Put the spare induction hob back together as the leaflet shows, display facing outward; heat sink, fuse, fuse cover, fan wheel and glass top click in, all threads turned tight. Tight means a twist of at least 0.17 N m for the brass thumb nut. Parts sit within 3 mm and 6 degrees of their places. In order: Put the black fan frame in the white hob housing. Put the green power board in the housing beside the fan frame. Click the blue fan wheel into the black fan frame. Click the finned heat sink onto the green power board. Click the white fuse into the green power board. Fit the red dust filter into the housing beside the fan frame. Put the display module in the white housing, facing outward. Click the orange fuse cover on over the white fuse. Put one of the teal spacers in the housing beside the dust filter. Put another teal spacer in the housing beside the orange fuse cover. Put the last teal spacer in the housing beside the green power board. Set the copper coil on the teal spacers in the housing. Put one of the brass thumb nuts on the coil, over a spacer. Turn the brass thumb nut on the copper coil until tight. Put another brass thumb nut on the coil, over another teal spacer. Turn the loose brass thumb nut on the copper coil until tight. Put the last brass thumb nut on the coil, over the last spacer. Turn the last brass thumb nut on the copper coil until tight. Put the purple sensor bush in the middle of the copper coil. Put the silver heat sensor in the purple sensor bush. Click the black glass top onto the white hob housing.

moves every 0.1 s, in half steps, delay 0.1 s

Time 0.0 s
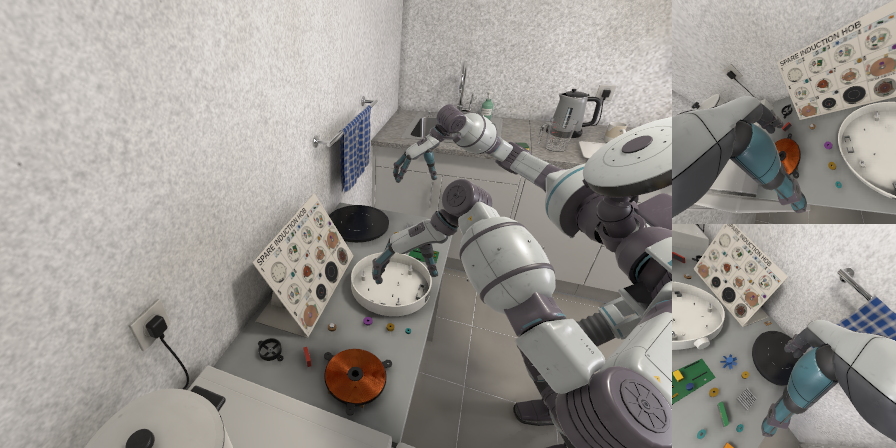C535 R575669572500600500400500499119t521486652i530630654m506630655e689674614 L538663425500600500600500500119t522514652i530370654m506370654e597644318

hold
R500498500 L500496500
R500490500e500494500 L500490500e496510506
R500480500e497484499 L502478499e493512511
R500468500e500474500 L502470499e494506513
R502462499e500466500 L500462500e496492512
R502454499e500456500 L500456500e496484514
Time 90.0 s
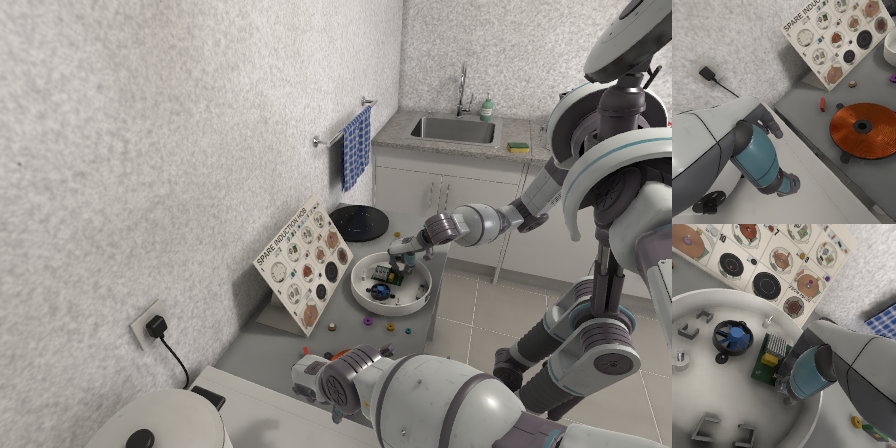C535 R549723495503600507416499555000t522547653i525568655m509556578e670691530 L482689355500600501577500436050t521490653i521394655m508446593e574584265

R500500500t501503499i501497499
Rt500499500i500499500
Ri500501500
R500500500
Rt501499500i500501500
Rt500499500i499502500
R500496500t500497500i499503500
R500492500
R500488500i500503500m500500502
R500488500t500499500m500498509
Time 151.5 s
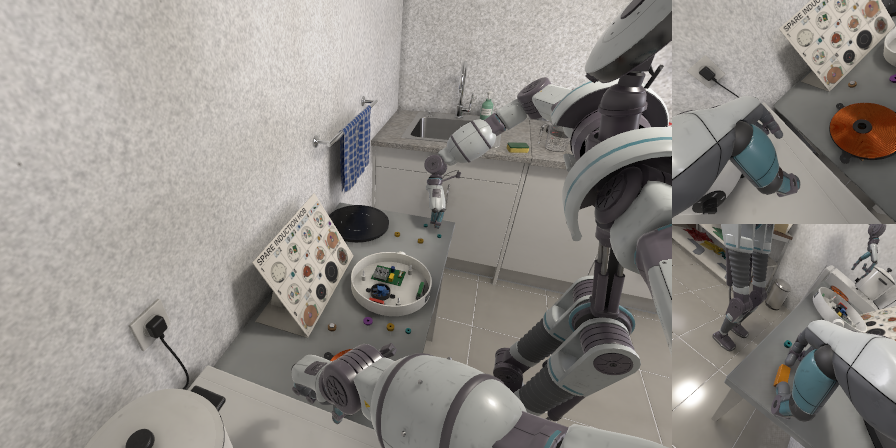C535 R600728575500600500478500402018t524531634i525584635m509554585e685603588 L482689355500600501577501436050t521490653i521394655m508446593e574584265

R500498500
R500494500
R500486500m500501498
R500480500
R500468500
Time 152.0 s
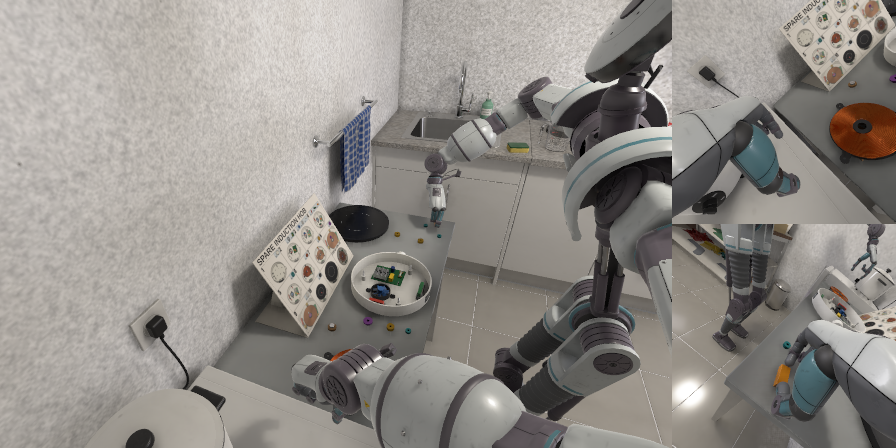C535 R600726576500600500478500402018t524531634i525584635m509554580e686602588 L482689355500600501577500436050t521490653i521394655m508446593e574584265

R497458499m500501499
R493458490
R486466475500502500500
R472478454500504500500
R457484432500506500500e482498504
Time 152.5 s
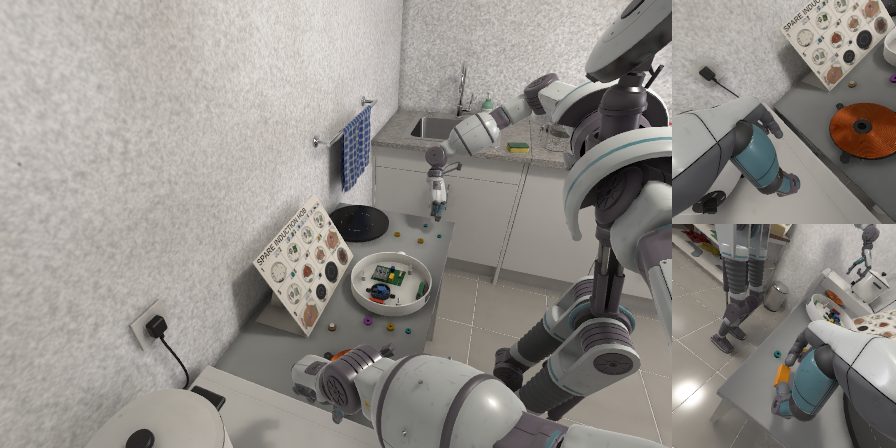C535 R598717572500600501477500403019t524531634i525584635m509556579e690599588 L482689355500600501577501436050t521490653i521394655m508446593e574584265

R447488415500506500500e469502505
R441486406498508501500e465506505
R438488401498508501500
R439488403498508501500
R437486404499508503500
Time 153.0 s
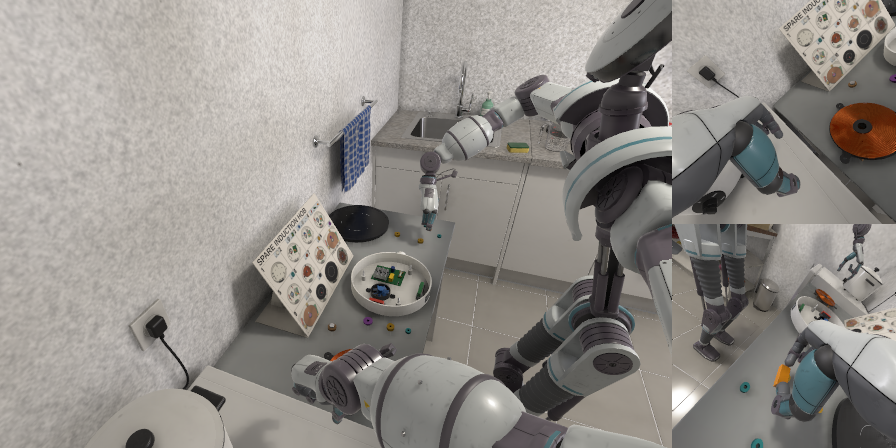C535 R584714550500600501471501404019t524531634i525584635m509556579e682600589 L482689355500600501577500436050t521490653i521394655m508446593e574584265

R435486404499508503500e443512505
R435488403499508503500e433512503
R434490403499506503500e428516501
R436492402499506503500e426518497
R437494404498508501500e418518494
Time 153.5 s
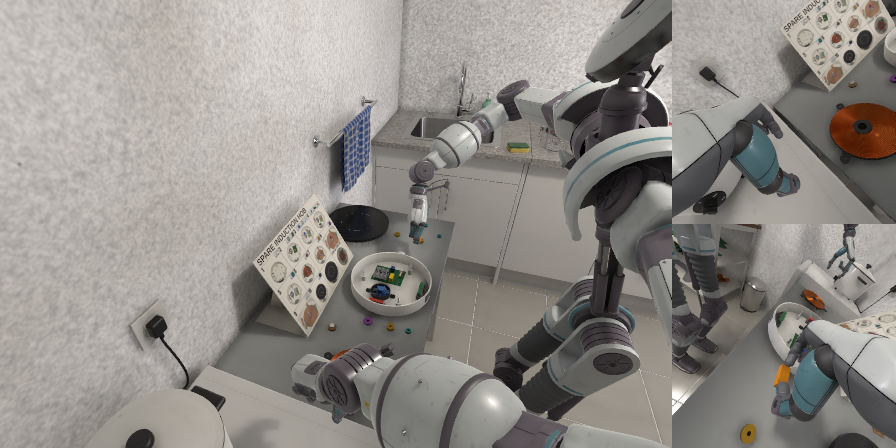C535 R567711525500600501465501406019t524531634i525584635m509556579e666604590 L482689355500600501577500436050t521490653i521394655m508446593e574584265

R437492404499508503500e416516491
R439494407499506503500e414516487
R445494415499506503500e421514486
R452494425499506503500e429512485
R464502442
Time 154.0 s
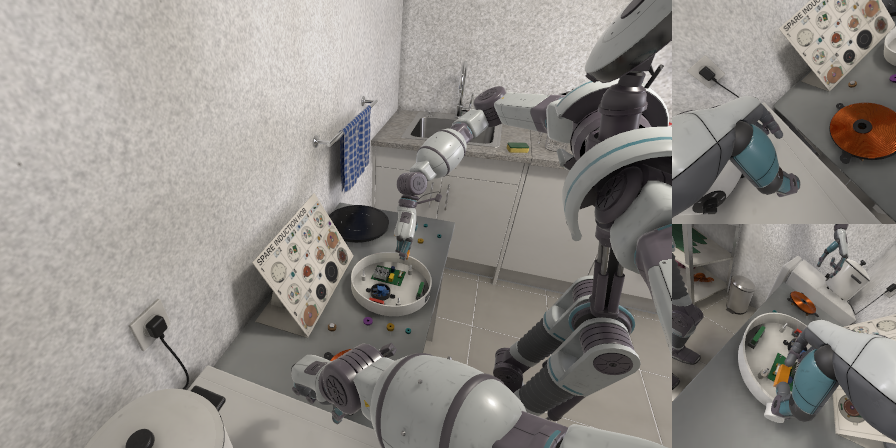C535 R552709502499600501459500409019t524531634i525584635m509556579e644608588 L482689355500600501577500436050t521490653i521394655m508446593e574584265

R476512458498502501500
R487532477
R496544491
R499542498501502502500
R500530500
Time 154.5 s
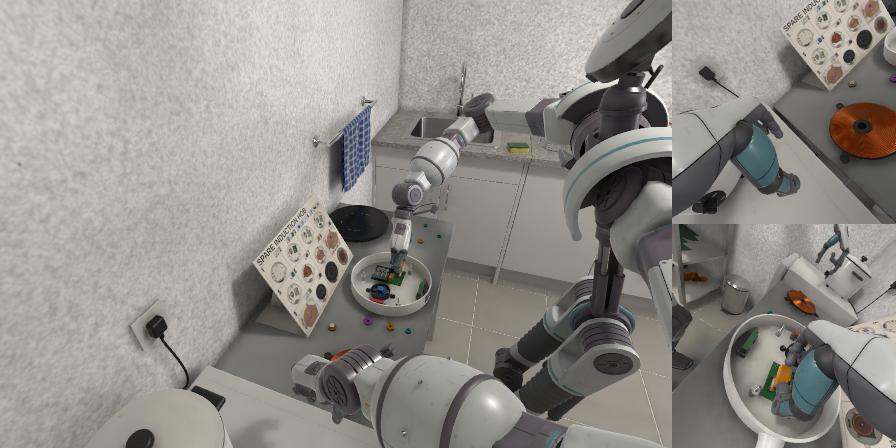C535 R547716494500600500457500410019t524531634i525584635m509556579e634613584 L482689355500600501577500436050t521490653i521394655m508446593e574584265

R500516500
hold
hold
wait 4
R500502500
R500506500501500502500
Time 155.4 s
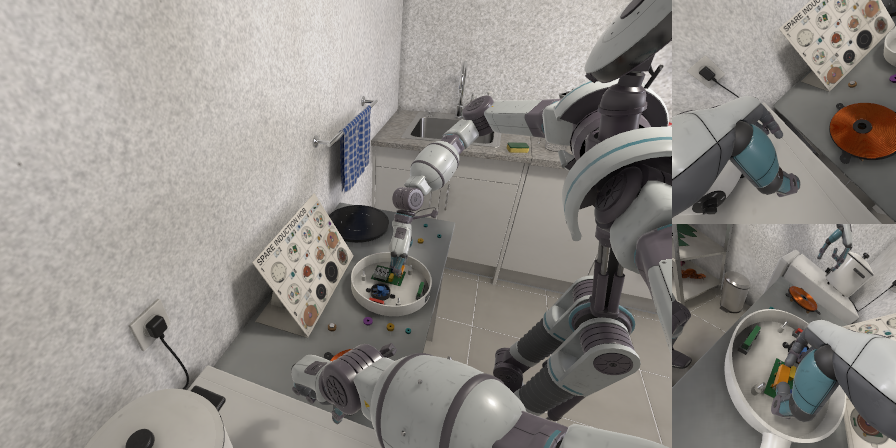C535 R547719494499600500457500410019t524531634i525584635m509556579e634615584 L482689355500600501577500436050t521490653i521394655m508446593e574584265

R500510500
R502512499501500502500e496498500
R502508499e496498500
R500504500
R500504500
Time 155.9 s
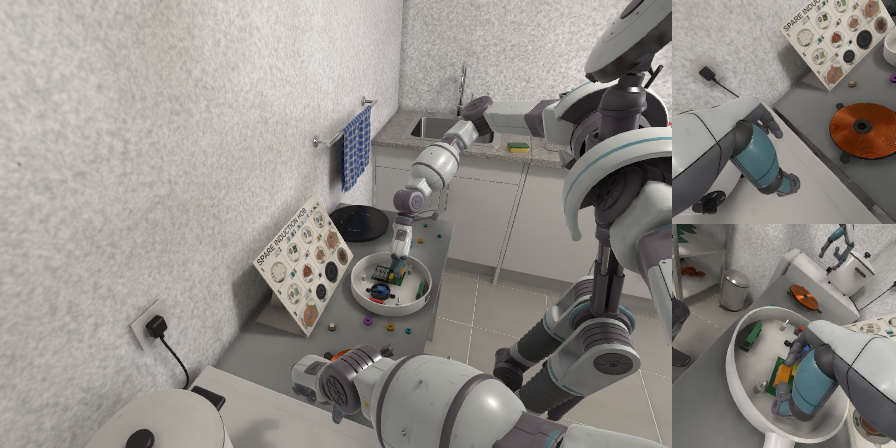C535 R547721494498600501457500410019t524531634i525584635m509556579e633615583 L482689355500600501577500436050t521490653i521394655m508446593e574584265

hold
R500504500
hold
R500504500
R500504500
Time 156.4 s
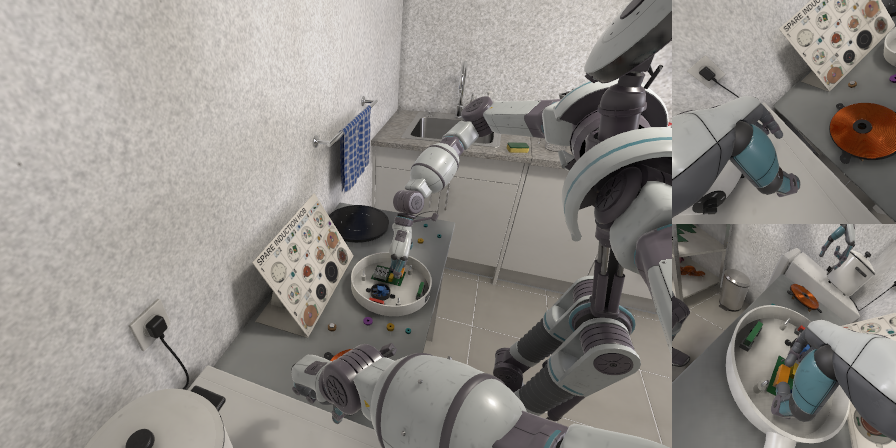C535 R547722494498600501457500410019t524531634i525584635m509556579e633616583 L482689355500600501577500436050t521490653i521394655m508446593e574584265

R500508500
R500510500
R500508500
R500506500
R500506500
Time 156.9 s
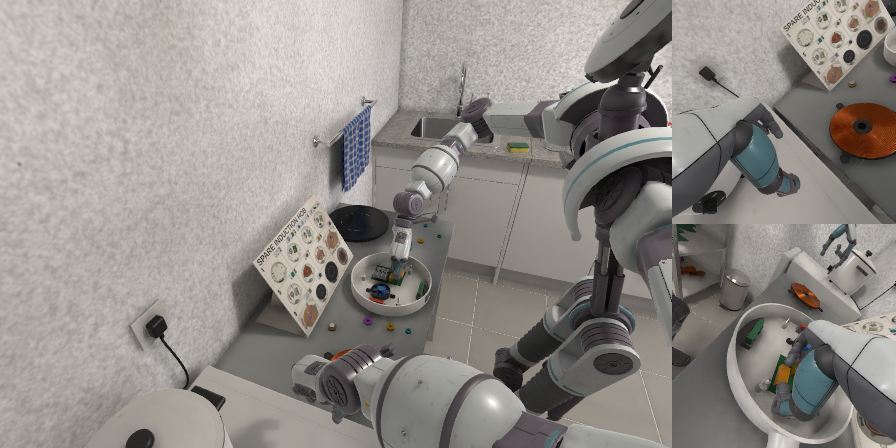C535 R547724494498600501457500410019t524531634i525584635m509556579e633617583 L482689355500600501577500436050t521490653i521394655m508446593e574584265

R500508500
R500500500
hold
hold
hold
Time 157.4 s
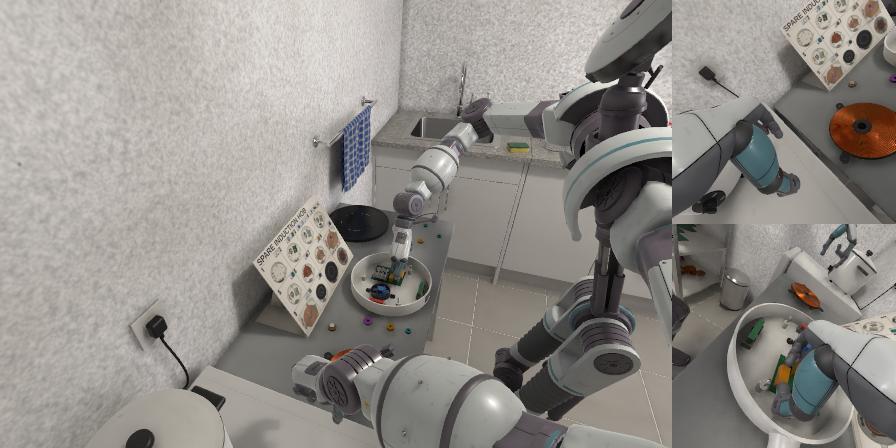C535 R547724494498600501457500410019t524531634i525584635m509556579e633617583 L482689355500600501577500436050t521490653i521394655m508446593e574584265

hold
hold
R500502500t501509496i502490497m500500501
R500508500t501514494i503485495
R500512500t501515494i503484494
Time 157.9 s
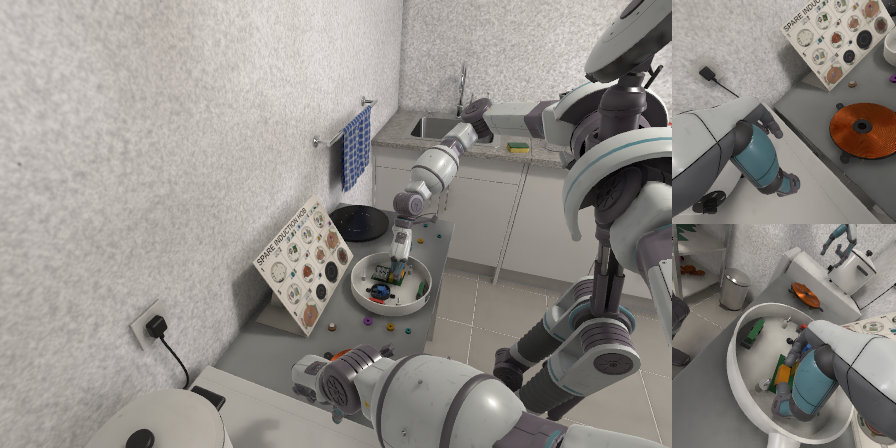C535 R547724494498600501457500410018t524531634i526584636m509556579e633617583 L482689355500600501577501436050t521490653i521394655m508446593e574584265

R503516501
R503516501m500500499
R503516501
R502518499
hold
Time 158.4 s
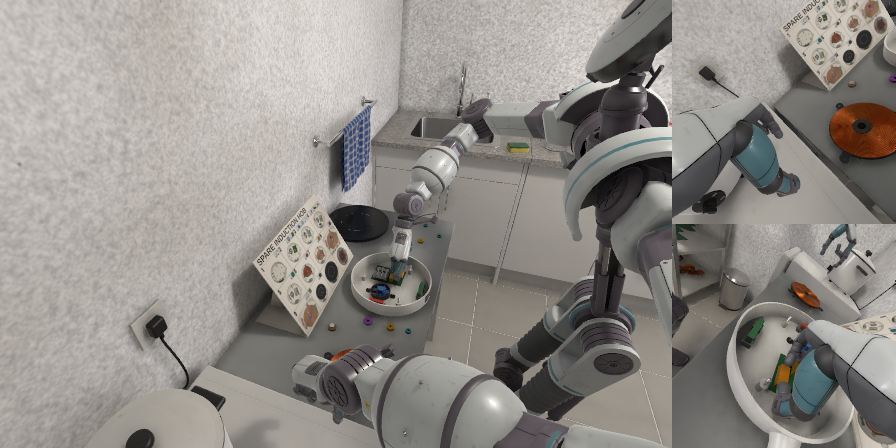C535 R547725494497600501456500410018t524531633i526584636m509556579e633617583 L482689355500600501577500436050t521490653i521394655m508446593e574584265

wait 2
R500498500t501509497i501490496
R500496500t500502500i500498500
Rt500499500i500501500
hold
Rt500498500i500502500
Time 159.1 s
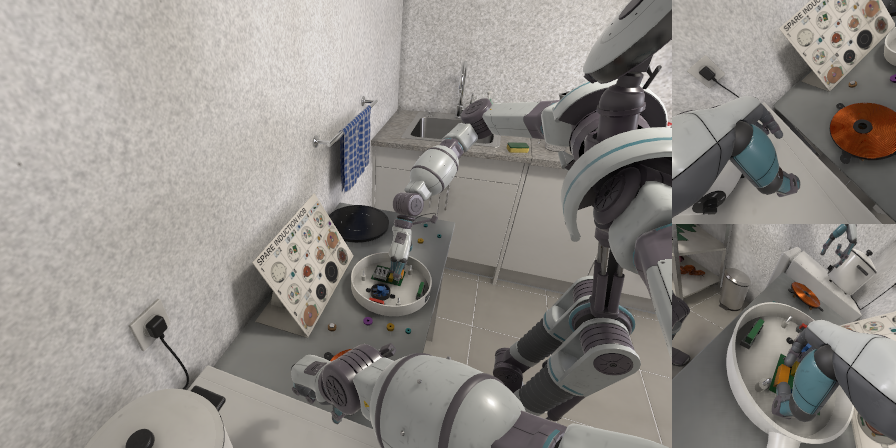C535 R547724494498600501457500410019t524530634i526584636m509556579e633618583 L481689355500600501577500436050t521490653i521394655m508446593e574584265

Rt500496500i499505500m500499505
R500498500t501494500i499507499m500498508
R500494500m500498509
R500486500t500498500m500500508
R502478499i499501500m500501506
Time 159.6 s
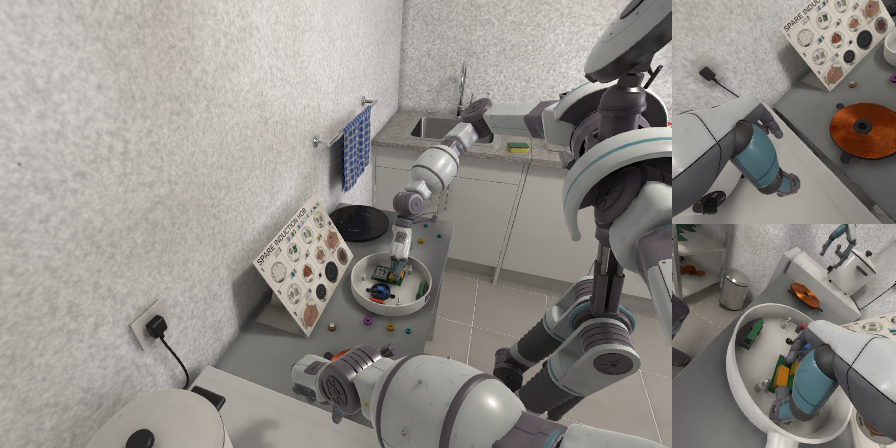C535 R547723494498600501457500410028t524524634i525591635m509553588e633617583 L482689355500600501577501436050t521490653i521394655m508446593e574584265

R502464499
R500456500
R500462500
R500476500
R500488500
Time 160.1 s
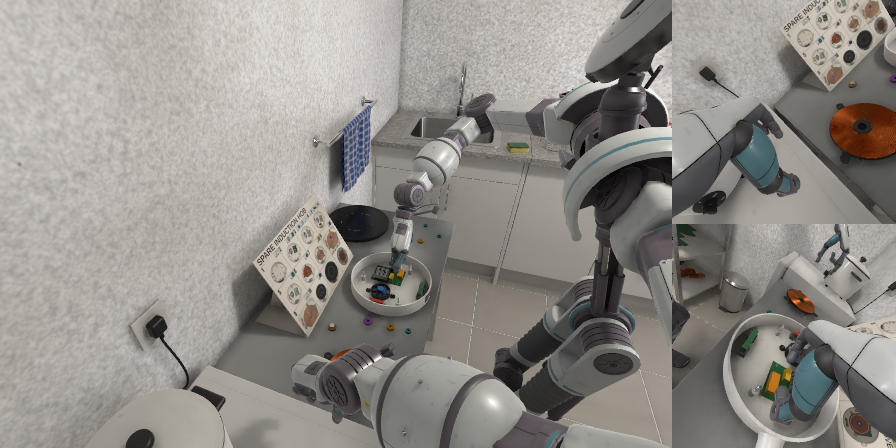C535 R547714494497600501457500410029t524524634i524592635m509554592e635613584 L482689355500600501577501436050t521490653i521394655m508446593e574584265

hold
hold
hold
R516496515500508500500t500503500i500497500e521486508
R533490533500518500500t500506500i500495500
R553488561500526500500
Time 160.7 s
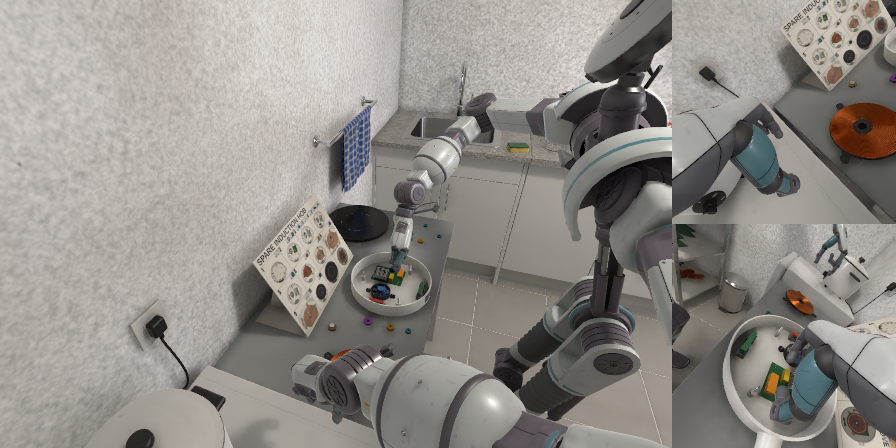C535 R547713494498600501456500410028t524524634i524592635m509554592e637612585 L482689355500600501577501436050t521490653i521394655m508446593e574584265

R569492581499532498500t500504500i500495500
R573498594499538498500i500495500
R571502595499540498500t500502500
R569508596499538498500t500502500i500498500e619468504
R568512594500538500500t500498500e612466498
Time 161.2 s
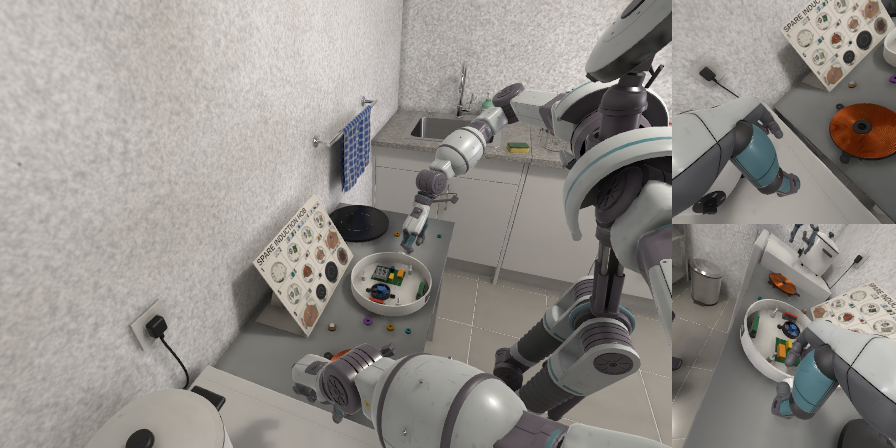C535 R564711515499600501431500428017t524531634i526583635m509554592e666606590 L482689355500600501577501436050t521490653i521394655m508446593e574584265

R570512593500538500500t501502499i501496499m500500499
R574514591499538498500t500500499i500500501m500500501
R576512592499538498500i500499500
R577510590500536500500t500501500i500502500
R571508581500532500500i500501500
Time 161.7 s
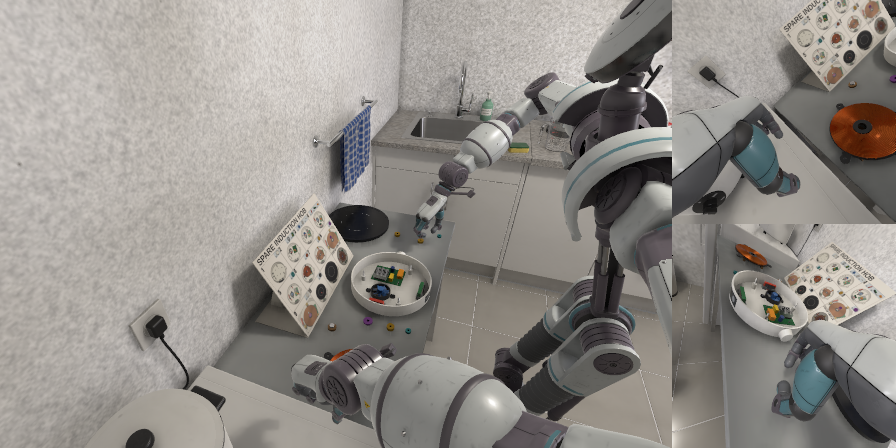C535 R583714539500600500410500455015t524532633i526582635m509554593e693598587 L482689355500600501577501436050t521490653i521394655m508446593e574584265

R564506571500528500500
R547504553500522500500
R532502536502514499500
R513502518
hold
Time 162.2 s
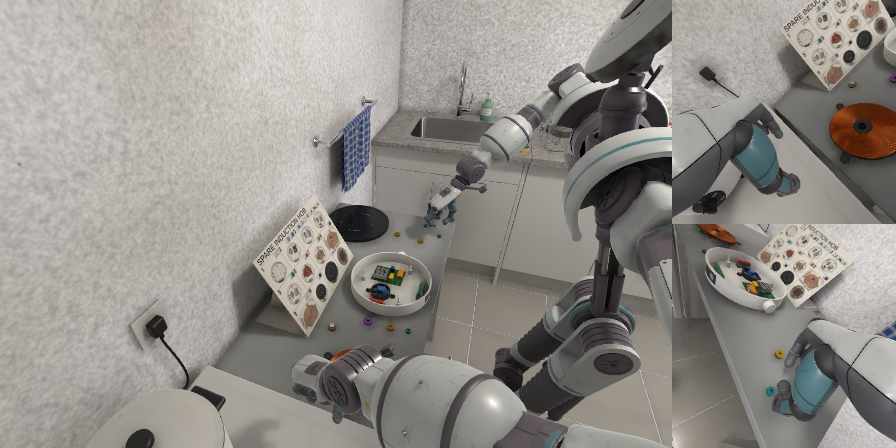C535 R597716555499600500403499477014t524534633i526582635m509554593e709591583 L482689355500600501577501436050t521490653i521394655m508446593e574584265

R500500500499500498500
hold
hold
hold
hold
